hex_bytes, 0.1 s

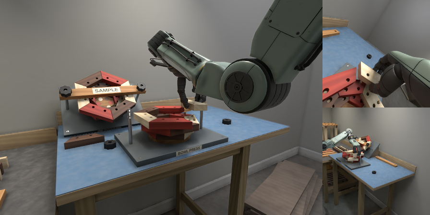R 125 138 711, 12 99 7, 87 -14 47, 38, tips 20 28 149, 31 85 150, 9 85 149, -13 52 67. Base. Camera 281, 0 22 98, 100 1 0

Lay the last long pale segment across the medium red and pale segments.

7FB7E982780480E7F5CAD800800800800800800800800800800800800800800800
